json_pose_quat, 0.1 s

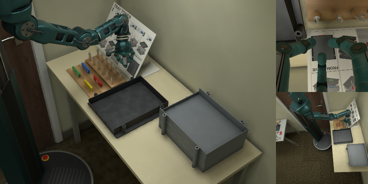R 426 395 128, 5 16 -99, -16 98 15, 28, tips 0 -22 152, 19 11 153, -19 11 153. Base. Camera 650 -1141 1363, -7 73 -68, 100 10 0
{"arm": {"position": [0.426, 0.395, 0.128], "rotation": [0.030, -0.079, 0.994, 0.076], "gripper": 0.028, "thumb": [0.000, -0.022, 0.152], "index": [0.019, 0.011, 0.153], "middle": [-0.019, 0.011, 0.153]}, "base": [0.000, 0.000, 0.000]}

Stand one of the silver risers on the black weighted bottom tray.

{"arm": {"position": [0.424, 0.374, 0.126], "rotation": [0.012, -0.213, 0.976, 0.036]}}
